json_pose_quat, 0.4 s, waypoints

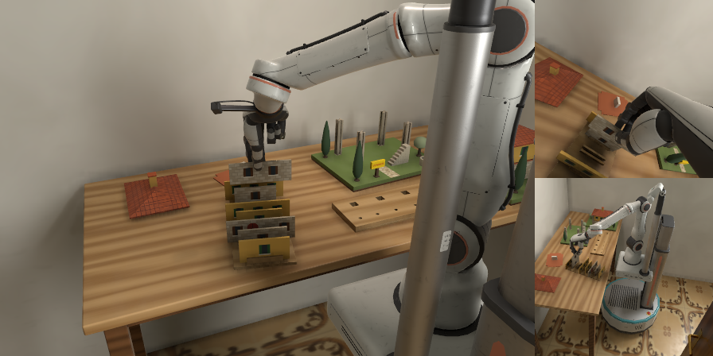R 507 225 144, 8 -2 -100, 97 -21 8, 0, tips 21 57 176, 34 78 177, 9 78 177, -14 58 81, -31 58 74. Base. Camera -460 531 621, 84 -29 -46, -34 -94 -3
{"arm": {"position": [0.507, 0.225, 0.144], "rotation": [0.034, 0.779, 0.626, 0.025], "gripper": 0.000, "thumb": [0.021, 0.057, 0.176], "index": [0.034, 0.078, 0.177], "middle": [0.009, 0.078, 0.177], "ring": [-0.014, 0.058, 0.081], "little": [-0.031, 0.058, 0.074]}, "base": [0.000, 0.000, 0.000]}

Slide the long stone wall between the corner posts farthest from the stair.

{"arm": {"position": [0.570, 0.158, 0.176], "rotation": [0.030, 0.759, 0.650, 0.022], "thumb": [0.022, 0.070, 0.171], "index": [0.032, 0.072, 0.175], "middle": [0.008, 0.071, 0.174], "ring": [-0.014, 0.060, 0.079], "little": [-0.031, 0.059, 0.072]}}
